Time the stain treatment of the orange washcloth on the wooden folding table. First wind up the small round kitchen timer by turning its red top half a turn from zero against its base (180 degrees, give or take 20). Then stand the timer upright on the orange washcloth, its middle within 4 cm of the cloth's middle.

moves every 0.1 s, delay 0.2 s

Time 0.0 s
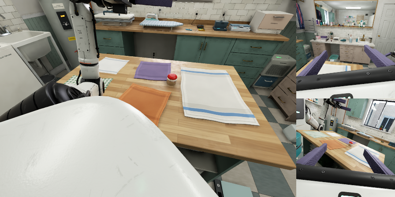C544 R574555248463507593592488538128e556603153 L521502355599507491492482402128e446570345

hold
L502505503500499502500
L506512507500498504500
L510522512501496508500
L513531516501494511500
L514537520501492513500
L514541523501491515500
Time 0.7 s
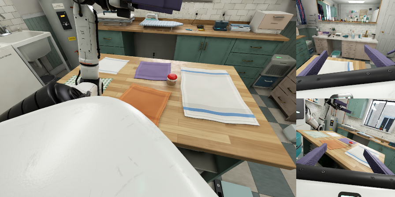C544 R574555248463507593592488538128e556603153 L524509359599516495498483402128e445570344

L512543524501490516500
L510543524501490516500
L508542524501491516500
L506541524501491516477
L504540523502490516500
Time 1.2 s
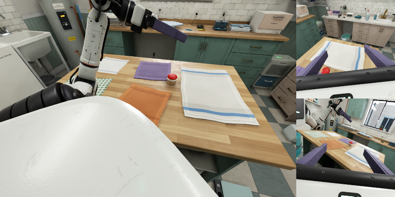C544 R574555248463507593592488538128e556603153 L531532371590543512519487403128e439569343

L502539522502490516500
L501537521501491516500
L501535520501491516500
L500533519501491515500
L500530517501491514500
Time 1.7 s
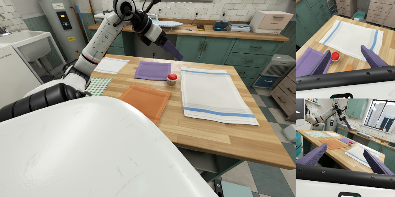C544 R574555248463507593592488538128e556603153 L533553383569567527538498407105e434560345

L498526516501492513500e498461507
L498519512501494510500e511490507
L501514508501496507500
L503514507500496507500
L502514508501496508500
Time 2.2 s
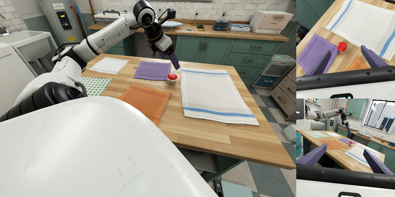C544 R574555248463507593592488538128e557603153 L533568392546580537550511414105e436547350

L505517509501495509500
L508520510501494510500
L512517508501495509500
L513511505501497506500
L508505502
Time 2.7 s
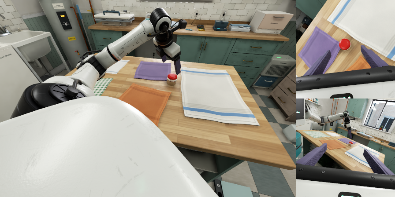C544 R574555248463507593592488538128e557603153 L535576396530586542555520419105e449553352

hold
L500500500
hold
L501501501499500500500
L501504505496500502500
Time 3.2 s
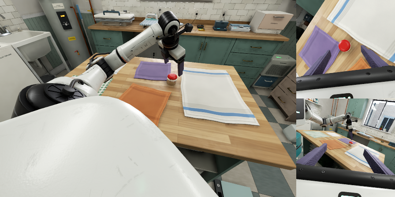C544 R574555248463507593592488538128e557603153 L538578397526586543556523420105e456555353

L503507510493500504500
L505511515490500506500
L506516517488500508500
L505520517486499509500
L504523515485499509500
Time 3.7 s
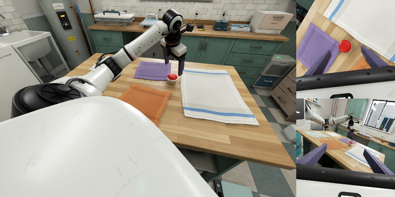C544 R574555248463507593592488538128e557603153 L540582402520593531554516418105e464555354

L503525510486500509500
L501526506487500508500
L500524502490500507500
L499520501493500505460
L500515500497500503460
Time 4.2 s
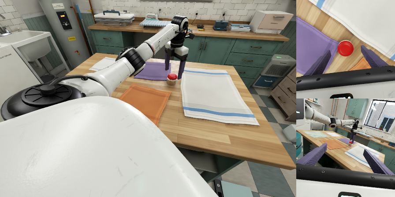C544 R574555248463507593592488538128e556603153 L541596408502600503553501415105e490546351

L500509500499500501460
L500505501
L500502501500500500460
L500501500500500500460
L500500500500500500460
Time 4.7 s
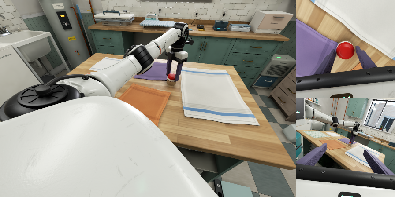C544 R574555248463507593592488538128e557603153 L541601408500600500553500415065e495544350

L500500500500500500490
L500500500500500500490
L500500500500500500490
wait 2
R498502507499500499500 L500492498499500498500
R496504516498500497500 L502483494498500496500
R493506524497501495500 L504476487495500493500
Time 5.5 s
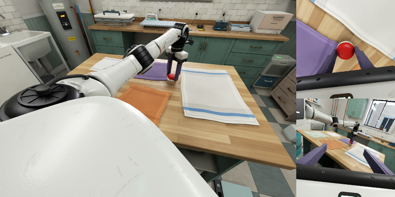C544 R574556249463508593592488538128e557603153 L541600408501600499552499415061e494544350

R492508531495501494500 L506473478492500489500
R491510537494501493500 L509472468491500486500
R490510541494501492500e518497526 L510474460490500485500e467517505
R490510542494501492500e517496531 L511477452489500484500e462514505
R491511543493501491467e518494533 L511479447488500484500e457509504
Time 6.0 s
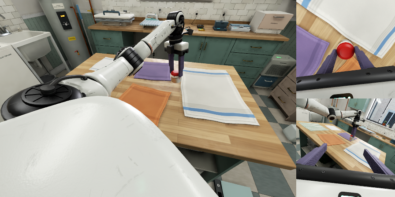C544 R570560267465520592590481538128e565602162 L545586394522597487550477416061e482549353

R492511543493502491500e517493535 L512481444489500485500e457505502
R493511543493502491500e515492537 L512484443489500487500e463507499
R493510542493501491500e513490539 L511487442490501488500
R494510543493501491500 L511489443492501489500
R494510543493502491500 L511491443493500491500
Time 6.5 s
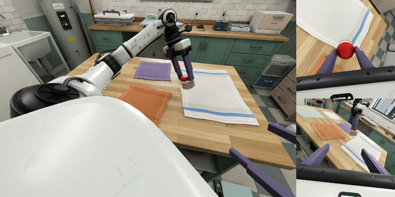C544 R565566290472537588587471540095e574597182 L551577364545584470541451423061e460554354

R495510542493502491500 L511492444494500492500
R496508539494501491500 L510494449495501494500
R497506534495501492500 L508497457497501496500
R498505525496501495500 L506500467498500498500
R498503517497501497500 L504501478
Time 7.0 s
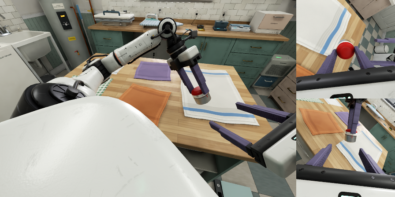C544 R563571312480551584582462542095e578589202 L556575336554576463534440427061e452557352

R499502509498500498500 L502501489499500499500
L501500497
hold
hold
R499506508e494504505
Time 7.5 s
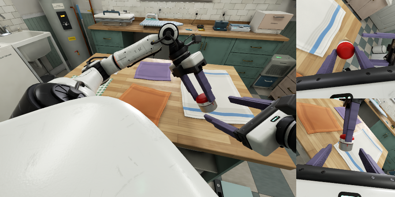C544 R562572317482555582581461543095e579586207 L557575330555574463533439428061e452558352

R497513517
R495518525 L500500500
R495519528
R496517524
R498513518500501500460
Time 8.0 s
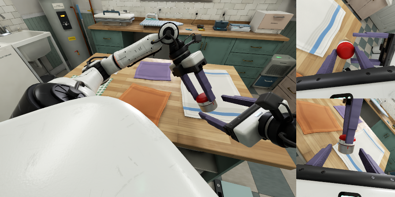C544 R561578327482555582581461544095e575587211 L557575330555575463533439428061e452558352

R498507511500501500460
R499503505501500500460 L500499500
hold
R500501500500500500460
R500499500500500500460
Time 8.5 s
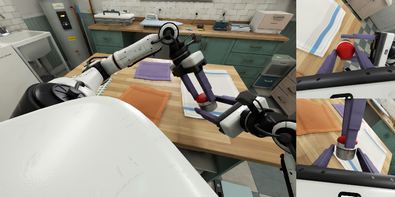C544 R560583332483554582582461543060e573587214 L557575330555575463533439428061e452558352

R499500500500500500490
R500500500500500500490
R500500500500500500490
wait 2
L500500500505508496500
L500500500512516491500
L500500500518525487500
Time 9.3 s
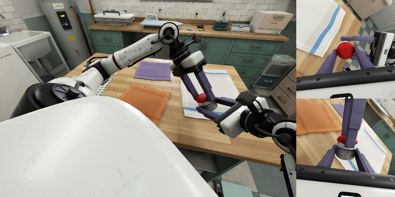C544 R560583332483554582582461543060e573587214 L557575331555575462529441425061e452558352

L500499500524532484500
L501499500527536481500
L501500500529539480500
R499500500 L500500500530541479500
L501500501531541479500
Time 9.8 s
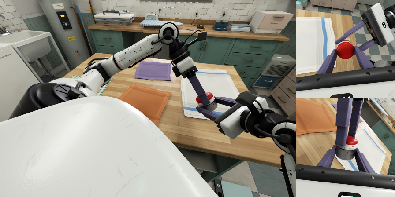C544 R560582332483554582581461543060e573587213 L557575331555574462472474408061e453559351

L501499501531540479500
L501499501531539478500
L502499500531540478500
L502499500531540478500
L502499500530540477500
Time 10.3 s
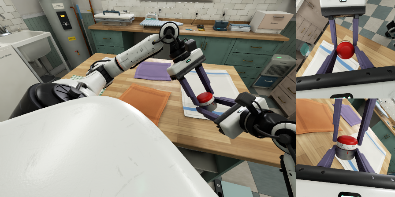C544 R560583332483554582580459543061e573587213 L557575331554575462416543467061e456562351

L501499499530540477500
L501499499528538479500
L502499498525535481500
L501499498520528484500
L501499498515521488500
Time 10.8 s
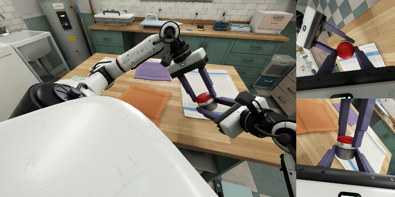C544 R560582332483555582581460543061e573586214 L557575331554575463441566546061e456563351

L500499498509514492500
L501499498505509495500
hold
hold
R499500501500500501534 L500500498499501499500
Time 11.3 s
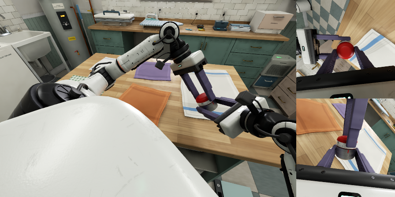C544 R560582332483555582581461543061e573587214 L557574331555575463468559574061e457564350

hold
hold
hold
hold
L500499500
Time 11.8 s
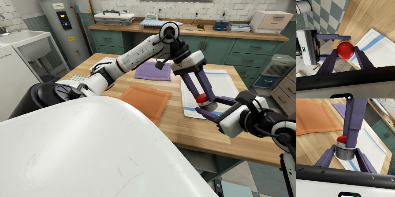C544 R560582332483555582582461543079e573586214 L557575331555575463470560574061e456564350

R500499498 L499499501
R502496492 L493502506500499501500
R503491486 L485504513501499502500
R504487480 L474505519502499504500
R506483475e507501488 L464506523503498506500e472487498
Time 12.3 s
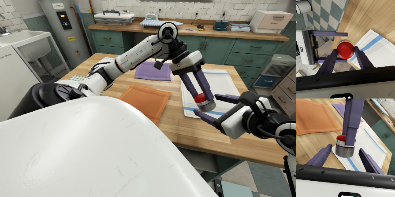C544 R561580329483554582582461543095e574587212 L554575334555575463468559574061e453563350

R507480469e509500486 L456507525504496509500e467480497
R507478467e512499485 L451508526505495512500
R506480471e511497487 L448508525507495514500
R505484476e509497490 L447509525508495515500e470473493
R504488481 L447510523508495516500e481495492
